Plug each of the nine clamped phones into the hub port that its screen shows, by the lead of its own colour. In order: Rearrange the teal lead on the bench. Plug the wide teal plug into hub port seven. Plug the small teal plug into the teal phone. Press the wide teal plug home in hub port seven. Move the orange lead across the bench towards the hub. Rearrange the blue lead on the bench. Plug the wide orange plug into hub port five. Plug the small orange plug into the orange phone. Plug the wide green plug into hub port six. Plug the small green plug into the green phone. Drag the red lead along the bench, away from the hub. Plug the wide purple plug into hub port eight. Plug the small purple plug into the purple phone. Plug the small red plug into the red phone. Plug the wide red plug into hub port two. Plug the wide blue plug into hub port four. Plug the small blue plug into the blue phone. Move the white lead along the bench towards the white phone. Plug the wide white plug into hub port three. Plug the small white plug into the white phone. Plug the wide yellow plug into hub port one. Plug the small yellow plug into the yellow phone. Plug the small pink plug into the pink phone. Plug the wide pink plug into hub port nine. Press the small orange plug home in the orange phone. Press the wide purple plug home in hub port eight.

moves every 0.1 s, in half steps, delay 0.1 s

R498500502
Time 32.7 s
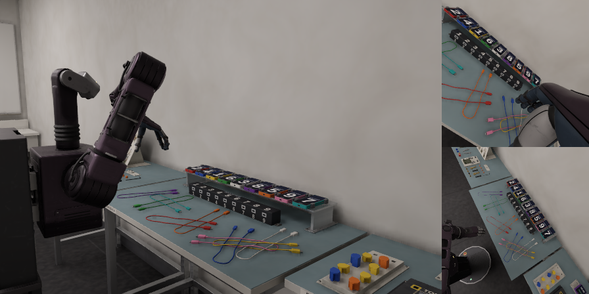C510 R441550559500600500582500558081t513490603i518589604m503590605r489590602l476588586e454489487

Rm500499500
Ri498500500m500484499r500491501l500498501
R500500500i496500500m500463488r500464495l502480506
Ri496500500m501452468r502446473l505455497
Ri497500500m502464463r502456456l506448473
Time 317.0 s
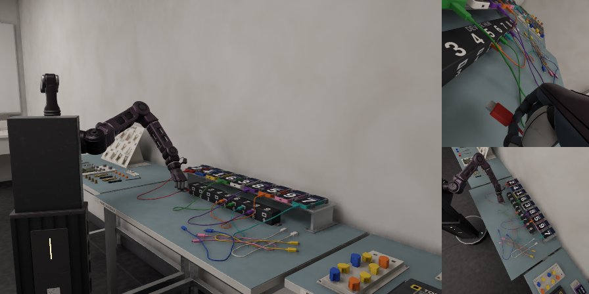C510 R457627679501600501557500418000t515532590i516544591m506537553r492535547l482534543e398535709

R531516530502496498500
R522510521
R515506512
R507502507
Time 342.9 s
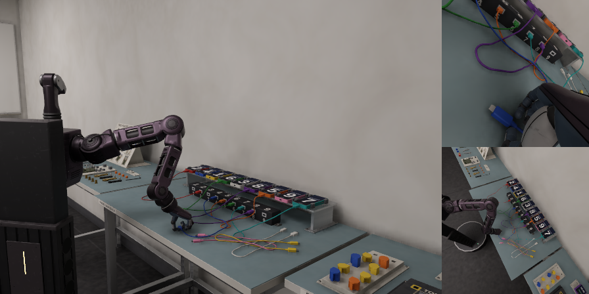C510 R464638591500600500593500536008t515525590i515554591m505537562r492534556l482533550e453539614

hold
hold
R500500502
hold
R498500502
hold
hold
Rt500504500i501495500
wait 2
Rt500502500i500496500
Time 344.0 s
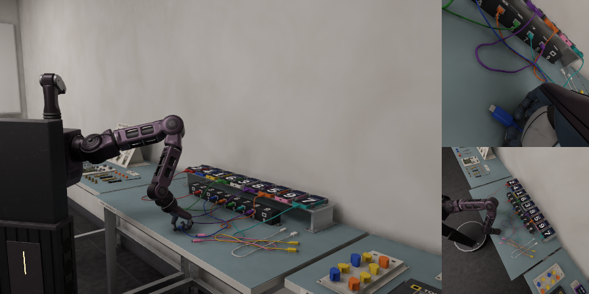C510 R464638591500600500593500536003t515528591i516550591m505537562r492534556l482533550e453539614

Ri500496501
Rt500502500i500496501
Rt500503500i501496500
Rt500504500i501496500
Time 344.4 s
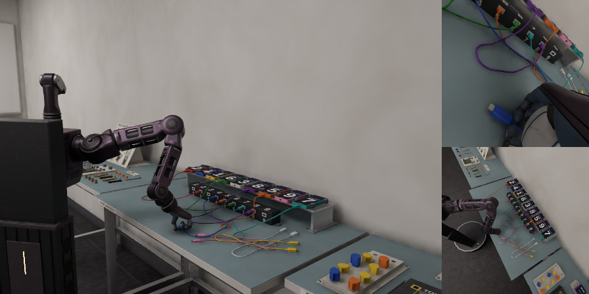C510 R464638591500600500593500536000t515529591i516546592m505537562r492534556l482533550e453539614

Rt500502499i500498499
Rt501508495i501492495m500500498r500500498l500500499
Rt502514492i502487491m500500497l501500498
Rt502515491i503485490r500500497
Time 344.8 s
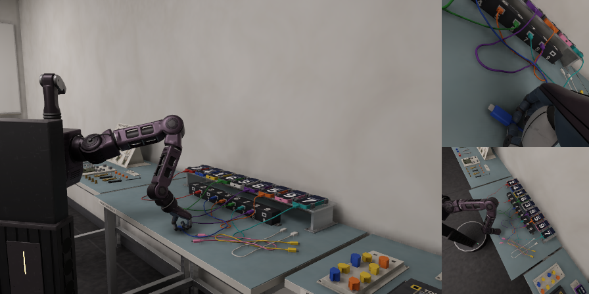C510 R464638591500600500593500536000t515531590i516545591m505537561r492534555l482533549e453539614

R498502500i503486491m500500497l501500498
R498504500t501510494i502490494r500500498l501500498
R498504502t501508496i502492496m500500497r500500498
Rt501510495i502490495r500500498l500500498
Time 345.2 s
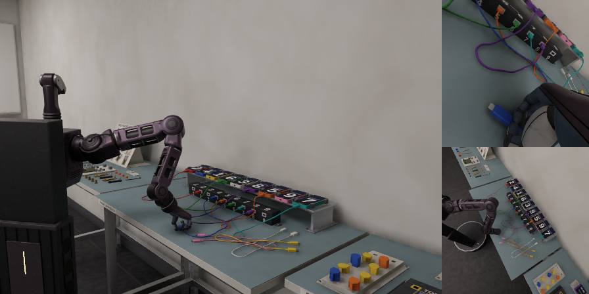C510 R464638591500600501593500536000t515531590i516544591m505537558r492534552l483533547e453539613

R500498500t501512494i502489494m500500498r500500498l500500498
R500486500t502513493i503488492m500500498r500500498
R498474502t502515492i503487491m500500498r500500498l500501498
R496464501t501513493i502488492m500500498r500501498
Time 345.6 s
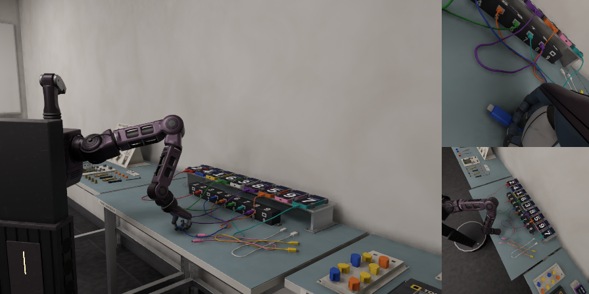C510 R464637590500600500593500536000t515531590i516544592m505537555r492533550l482533545e452538615

R498462502m500501498
R498466500l500501499
R500476500r500501499
hold
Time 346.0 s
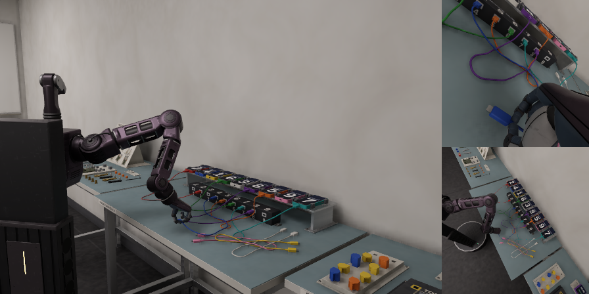C510 R464629590500600500593500536000t515531591i516544592m505538553r492534548l482534543e450533619

R498498502
hold
Ri502488492r499501499
R501488510498504498500e493482509
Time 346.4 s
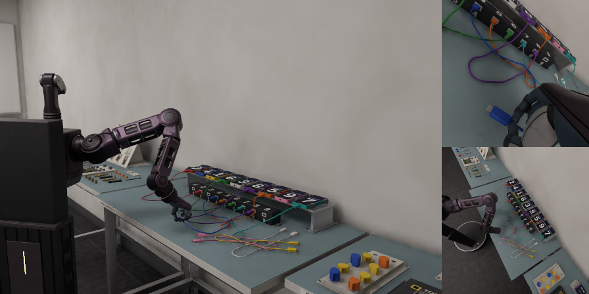C510 R464629591500600500593500536000t515531591i516544592m505538553r492535547l482535543e449533619

R507466529500514498500e476458531
R515454556500526500500e455442555
R522456581500536500500e436436575
R520462597500544498500e423442583
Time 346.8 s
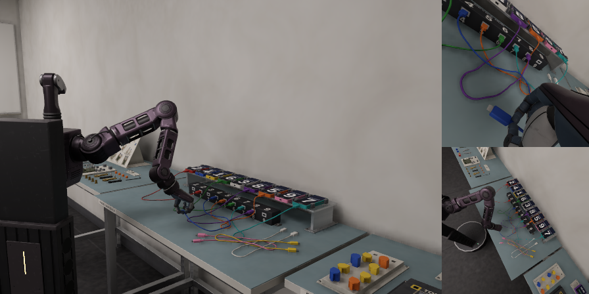C510 R468621601500600500598500519000t515531591i516544592m505538553r491536547l482535543e441522630

R514464602500548498500t502515491i503486490e413452588
R486466597500550498500e402464593
R449474584502546498500e392480595
R422480575502544498500e380492590
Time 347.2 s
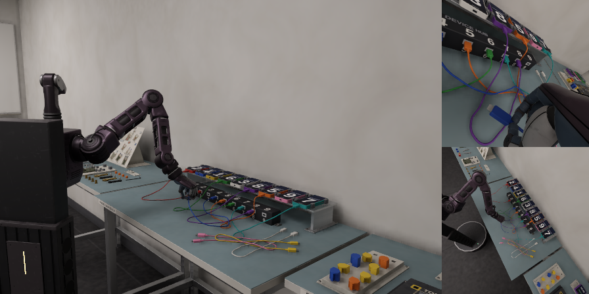C510 R465614622502600501599498483000t515532590i516544592m505538553r491536547l482535543e419514650

R415484566502542500500
R418486558502538500500
R430488548500532500500
R451492534500522500500
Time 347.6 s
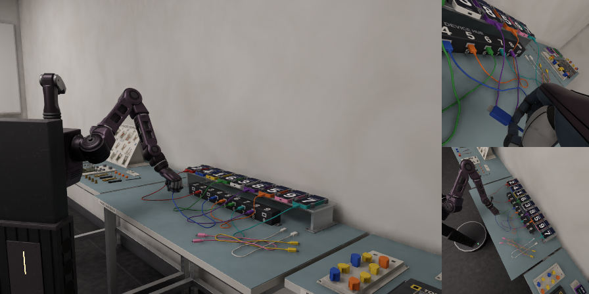C510 R448612634503600501590498456000t515532590i516544592m505538553r491536547l482535543e392514663

R478496515
R496498501
hold
hold
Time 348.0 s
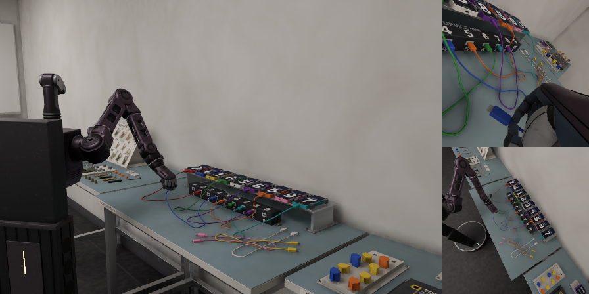C510 R445611636502600501588498453000t515532590i516544592m505538553r491536547l482535543e387515664

hold
hold
R498498500
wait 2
B501496503
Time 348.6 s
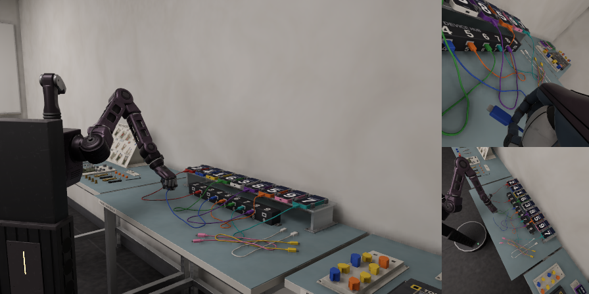C510 R445611636502600501588498453000t515532590i516544592m505538553r491536547l482535543e387514664

B503486513
B506472526
B510460537
R506504501 B512453543
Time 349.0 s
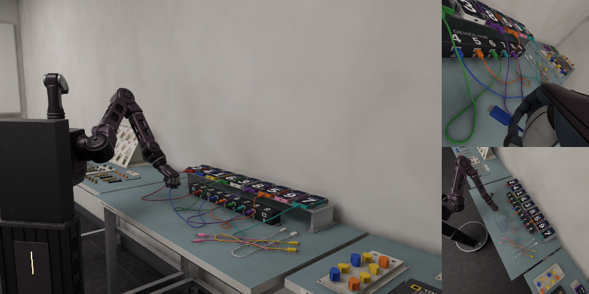C510 R452611644503600501591498459000t515532590i516544592m505538553r491536547l482535543e393514668

B513451545
B512454542
B510462535
B506475524
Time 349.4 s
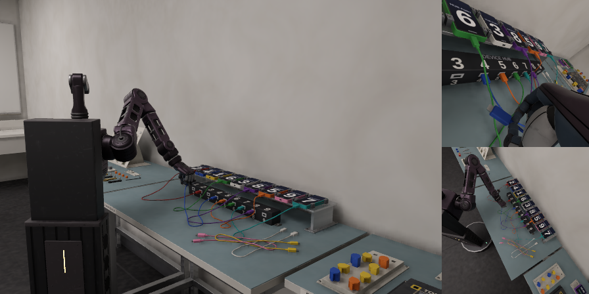C510 R465611661502600501596498471000t515532590i516544592m505538553r491536547l482535543e402514677

B502489511
hold
hold
hold
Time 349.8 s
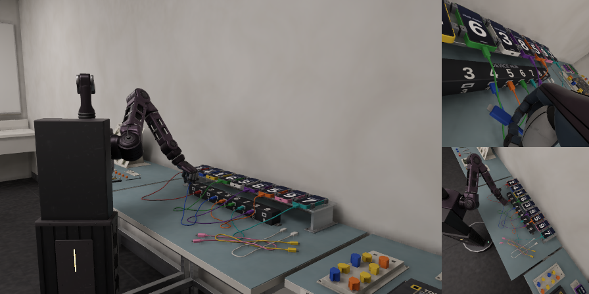C510 R465611663503600501596498472000t515532590i516544592m505538553r491536547l482535543e403514678

hold
hold
hold
R496498498
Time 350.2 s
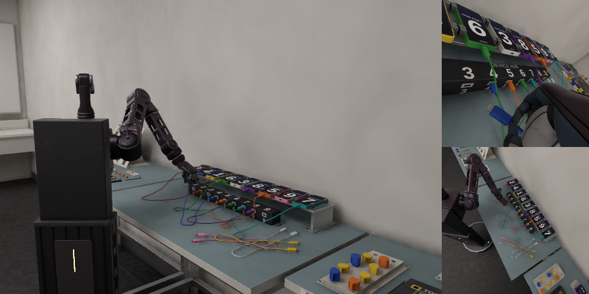C510 R466611664502600501596498472000t515532590i516544592m505538553r491536547l482535543e404514678

hold
hold
R486496529500516500500
R470494561502532500500
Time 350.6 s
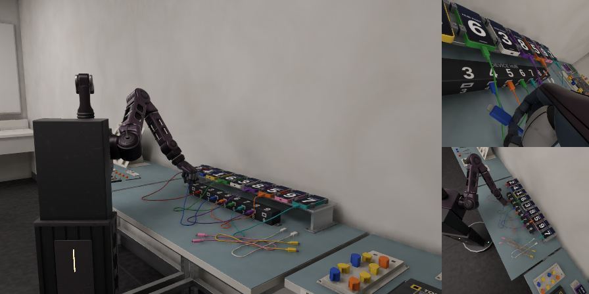C510 R465611666502600501595498468000t515532590i516544592m505538553r491536547l482535543e401515679

R453494585502544500500e417534506
R450494595502550500500e441532505
R452494599502554500500e475524507
R458494600502554500500e506518513
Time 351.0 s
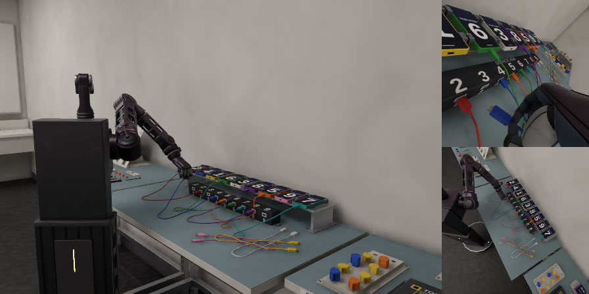C510 R455610686503600502577499437000t515532590i516544592m505538553r491536547l482535543e388522680

R474500598502546500500e540518521
R492510596502538500500e569522527
R516518581502526500500e581528526
R533518562502514500500e576530521
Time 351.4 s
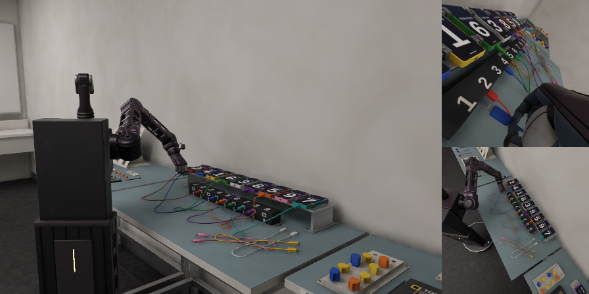C510 R453612706504600502557499418000t515532590i516544592m505538553r491536547l482535543e399527685

R533514542e552532517
R527512527502502500500e527534513
R518508516e509530511
R511504511e505518507
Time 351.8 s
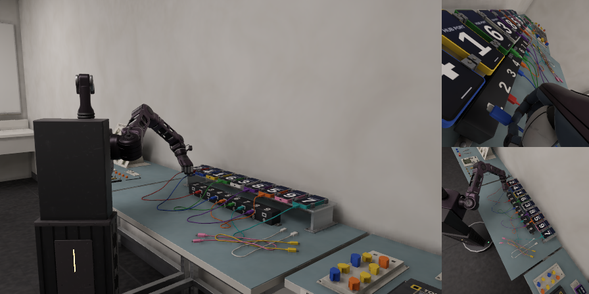C510 R459615713504600502554499416000t515532590i516544592m505538553r491536547l482535543e407534688

R505500507e504508502
hold
hold
hold
R500498498502496500500
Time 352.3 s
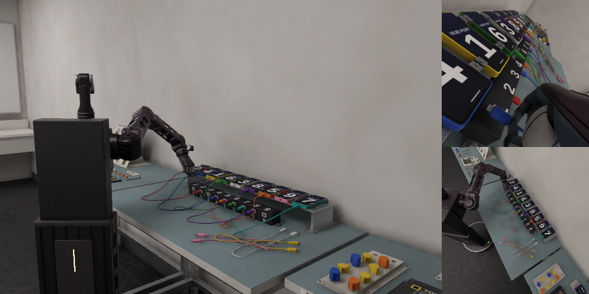C510 R460615714504600502555500416000t515532590i516544592m505538553r491536547l482535543e407535689

R502496500502494500500
R504496502
R504498502500498500500
R502500502
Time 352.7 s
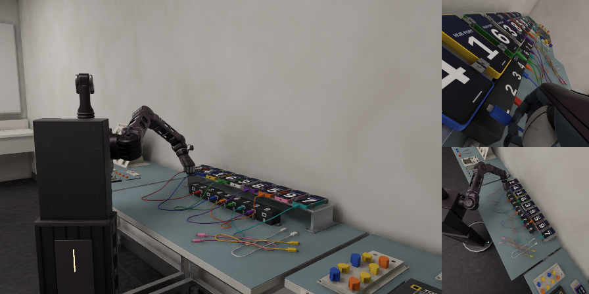C510 R461614715504600503557500418000t515532590i516544592m505538553r491536547l482535543e408535689

R502498502
R502498500
R504498500
R504498502
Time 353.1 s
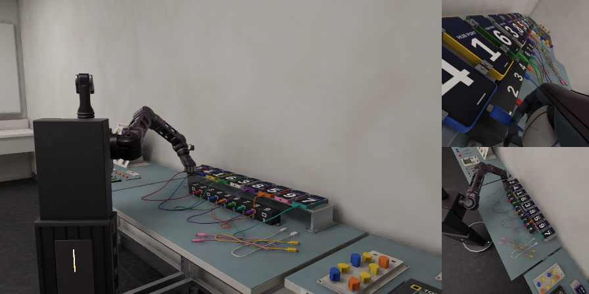C510 R462615716504600503557500418000t515532590i516544592m505538553r491536547l482535543e409536689

R505498505
R505498505
R507498507e502512502
R509500509e500516504
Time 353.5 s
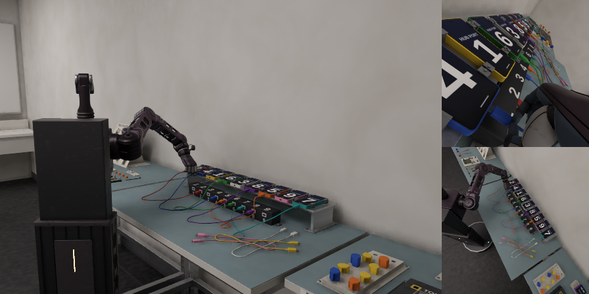C510 R463614716504600503557500418000t515532590i516544592m505538553r491536547l482535543e409537689

R509500509e501516504
R511500511
R511500511
R511500511
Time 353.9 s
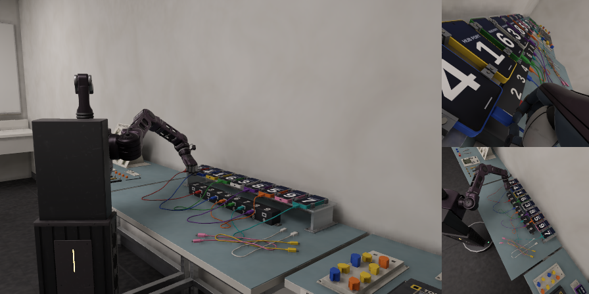C510 R464614718503600503557500418000t513532590i516544592m505538553r491536547l482535543e410540690

R512500514
hold
hold
hold
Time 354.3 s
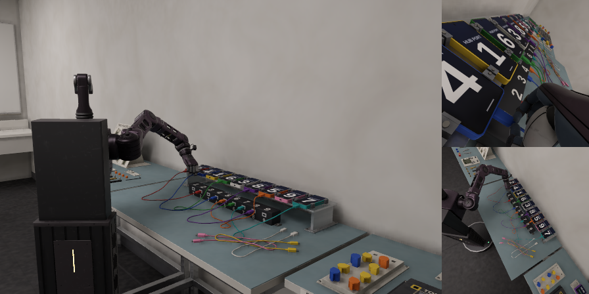C510 R464614718503600503557500418000t512533590i516545592m505538553r491536547l482535543e410540690

R501498504t504513492i503486490m500500501r500500501l500500501
R495498495t503505496i501495495m500499504r500500503
R495500495t502496500i499506499m500499507r500498507l501499504
R497496492t502492500i499509500m500499507r500499505l501498506
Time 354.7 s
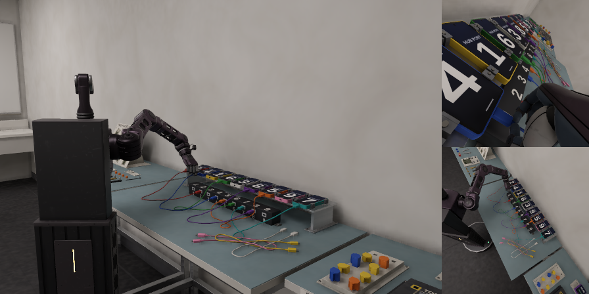C510 R464615717504600503557501418000t513532590i516545592m505537555r491535549l482535544e409539690

R505476472500502500500t502491501i499510500
R515458447t501493500i499506500m500499503r500500502
R527468413500504500500t500498500i500502500m500500502
R538488388498506500500r500500502l500500501
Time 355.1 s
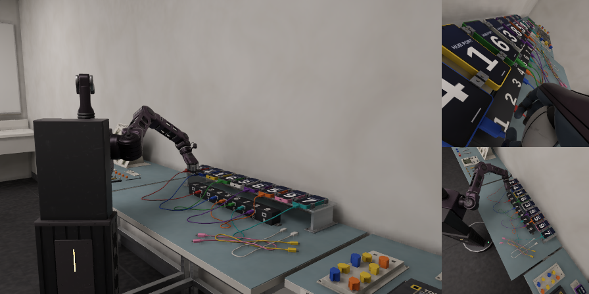C510 R466609710504600503556501417010t515523590i515555591m505536561r491534554l482533549e407530687

R543498376498508502500
R544502372498508502500t500501500r500500501
R542502372500506500500
R542500372498506500500
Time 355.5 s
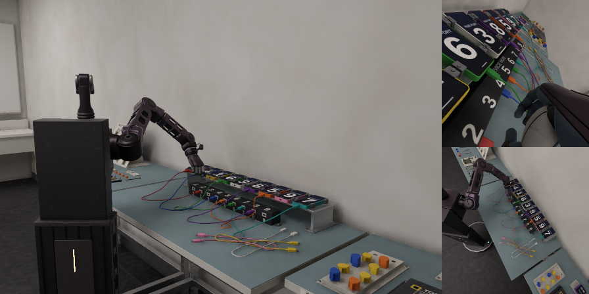C510 R476610684502600503552501415009t515524590i515555592m505537562r491534555l482533550e413522683

R542500374498508500500
R541502376498508502500
R544502374498508502500
R544502374498506500500
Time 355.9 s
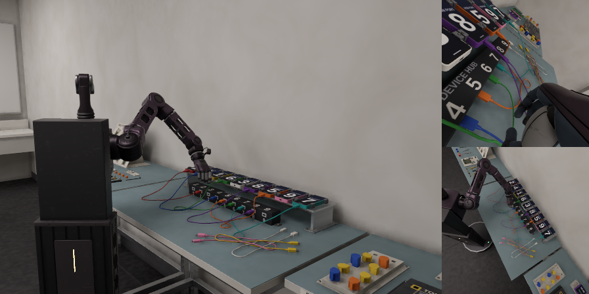C510 R485610657501600502547501412008t515525590i515555592m505537562r491534555l482533550e427518678

R541504376498506500500
R541506378498508500500
R543506376498508500500
R543506376498506500500
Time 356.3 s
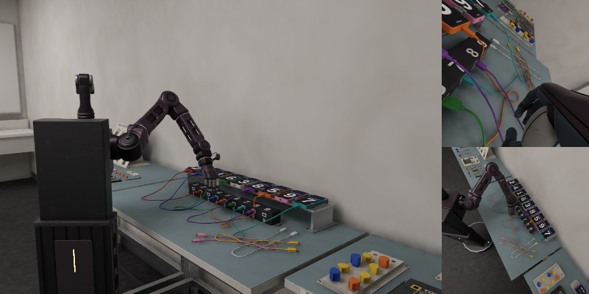C510 R495611631501600501543501410008t515525590i515555592m505537562r491534555l482533550e446517669

R543506376498506500500
R543504378498508498500
R541504382498508498500
R538504392498506500500
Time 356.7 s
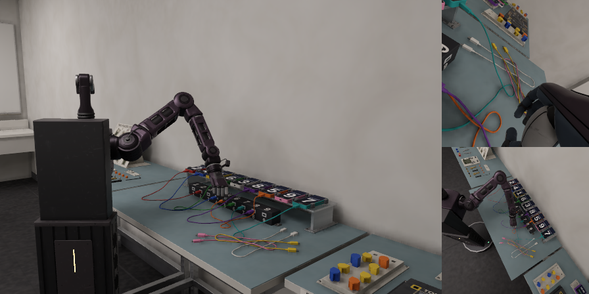C510 R504613604500600501538501408008t515525590i515555592m505537562r491534555l482533550e463519653

R533504411498504500500
R527502431
R515498464498502498500
hold
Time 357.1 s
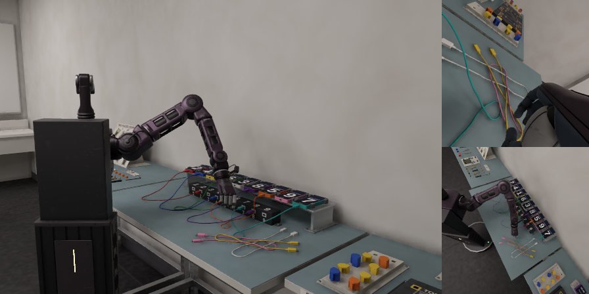C510 R511614587500600500536501407008t515525590i515555592m505537562r491534555l482533550e471520641

R498498502
R498498502
hold
B493499500
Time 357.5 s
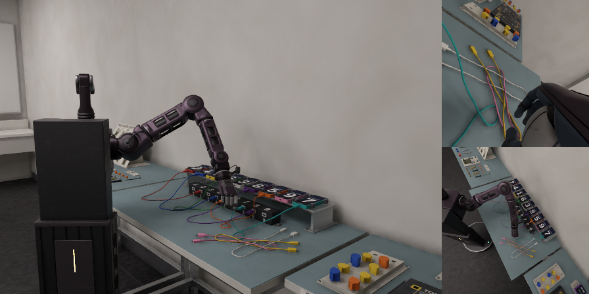C510 R511614586500600500535500406008t515525590i515555592m505537562r491534555l482533550e471520641

B481498500
B467496500
B455495499
B446493499
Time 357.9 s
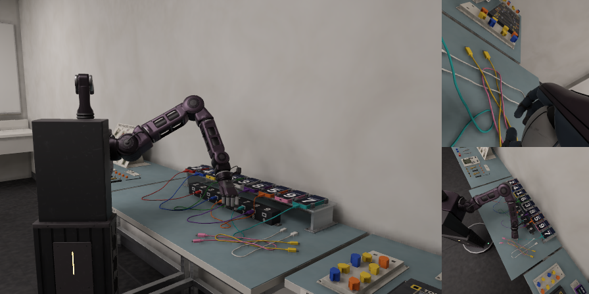C510 R513614577500600499535499406008t515525590i515555592m505537562r491534555l482533550e473520628

B442493499
B441493500
B443493500
B449493500
